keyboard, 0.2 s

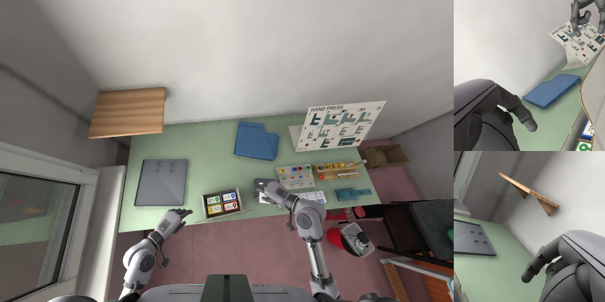R 152 717 69, -36 93 11, -67 -34 66, 29, tips 15 16 124, 23 76 126, 5 44 74, -11 40 66, -27 37 60. L -185 755 -32, 31 93 22, -44 34 -83, 29, tips 15 -16 124, 23 -76 125, 5 -44 74, -11 -40 66, -27 -37 60. Base. Head 0 69. Camera 985, 0 93 36, 100 0 0

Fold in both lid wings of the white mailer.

R> a13 f24 s30 q5 L> d13 f8 s11 e2
